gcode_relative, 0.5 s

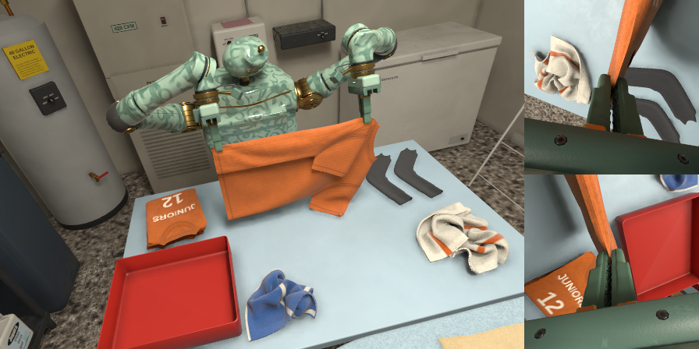R 496 -132 1119, 31 1 -95, 95 -1 31, 3. L 507 299 1117, 30 1 -95, -95 1 -30, 5. Base. Camera 1294 -98 1584, -80 8 -60, 19 97 -12

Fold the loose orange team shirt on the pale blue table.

T1 G91 G1 X-53.7 Y0.8 Z-46.1 A-0.3 B5.0 C0.0 S0.0
T2 G91 G1 X-55.1 Y0.0 Z-46.1 A0.2 B4.8 C0.0 S6.6
